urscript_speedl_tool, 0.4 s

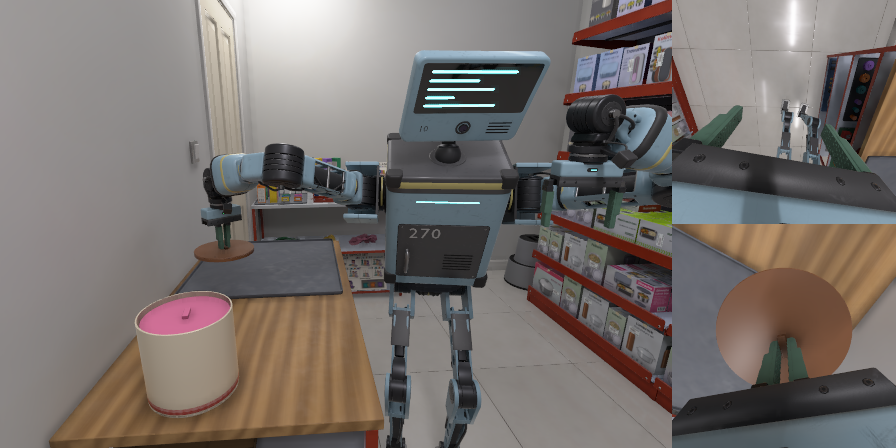R -357 357 1094, -1 100 0, -73 0 -69, 11. L 490 193 720, 0 100 0, -99 0 14, 110. Base. Camera 516, 0 26 97, 100 1 0

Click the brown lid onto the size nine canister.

speedl(in_tool([0.196, 0.121, -0.048, 0.00, 0.00, 0.00]), a=5) # right
rq_move(255) # right
speedl(in_tool([0.000, 0.000, 0.000, 0.00, 0.00, 0.00]), a=5) # left
rq_move(0) # left
set_base([0.000, 0.000, 0.000])
